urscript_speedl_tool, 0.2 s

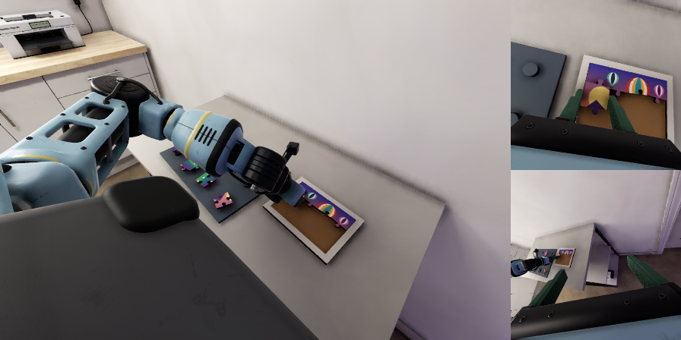R 444 145 -164, 10 63 77, 85 34 -39, 110. L 105 464 371, 42 83 37, 66 0 -75, 46. Base. Head 44 45. Camera 501, 0 71 71, 100 0 0

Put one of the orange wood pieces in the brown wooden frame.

speedl(in_tool([0.000, 0.000, 0.000, 0.00, 0.00, 0.00]), a=5) # right
rq_move(0) # right
speedl(in_tool([-0.006, -0.001, 0.006, 0.00, 0.00, 0.00]), a=5) # left
rq_move(168) # left
set_base([0.000, 0.000, 0.00])
set_head([0.00, 0.00])
